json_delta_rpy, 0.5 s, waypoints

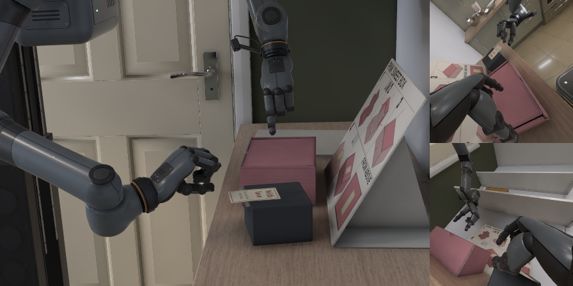R 367 -245 101, 71 57 -42, 42 14 90, 14, tips 17 23 123, 25 65 124, 6 44 75, -13 41 66. L 489 21 143, 8 17 -98, -6 99 16, 62, tips 17 7 123, 28 -98 126, 6 -44 75, -13 -40 67. Base. Camera 493 -1453 506, -9 96 -27, 100 8 -5

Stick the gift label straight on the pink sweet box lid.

{"right": {"position": {"x": 8.4, "y": -50.6, "z": -15.8}, "rotation": {"roll": 28.6, "pitch": 8.5, "yaw": -6.0}, "thumb": {"thumb_x": 0.0, "thumb_y": 2.0, "thumb_z": 0.1}, "index": {"index_x": -0.1, "index_y": 3.0, "index_z": 0.6}, "middle": {"middle_x": 0.0, "middle_y": -0.4, "middle_z": 0.5}, "ring": {"ring_x": 0.0, "ring_y": -0.4, "ring_z": 0.5}}, "left": {"position": {"x": 53.1, "y": -32.0, "z": 10.7}, "rotation": {"roll": -0.5, "pitch": 7.4, "yaw": -5.5}, "thumb": {"thumb_x": -0.1, "thumb_y": -0.1, "thumb_z": 0.0}, "index": {"index_x": -0.1, "index_y": -0.8, "index_z": -0.2}, "middle": {"middle_x": 0.0, "middle_y": 0.1, "middle_z": 0.0}, "ring": {"ring_x": -0.2, "ring_y": 0.0, "ring_z": 0.1}}, "base": {"forward": 0.1, "left": 0.0, "turn_left": 0.0}}
